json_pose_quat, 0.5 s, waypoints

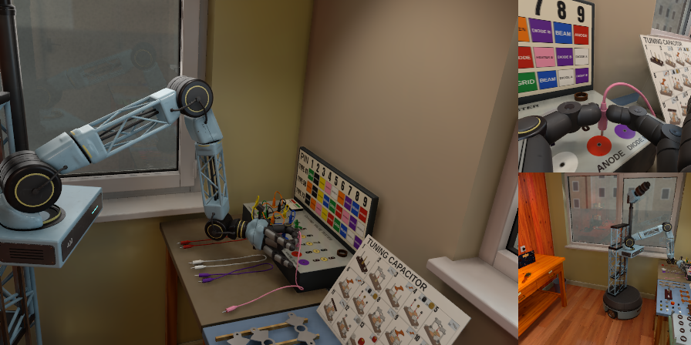R 817 218 899, 97 -26 2, -26 -97 0, 5, tips 0 -16 157, 30 115 165, 0 12 160, -30 116 164. Base. Camera 608 -1118 1631, 4 93 -35, 100 -2 8
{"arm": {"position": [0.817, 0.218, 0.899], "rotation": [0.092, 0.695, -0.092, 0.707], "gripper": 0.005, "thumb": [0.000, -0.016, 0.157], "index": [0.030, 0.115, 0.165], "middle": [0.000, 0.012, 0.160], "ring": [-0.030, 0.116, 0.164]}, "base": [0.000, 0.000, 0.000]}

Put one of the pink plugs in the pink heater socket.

{"arm": {"position": [0.817, 0.218, 0.896], "gripper": 0.000, "thumb": [0.000, -0.012, 0.155], "index": [0.030, 0.119, 0.161], "middle": [0.000, 0.008, 0.158]}}
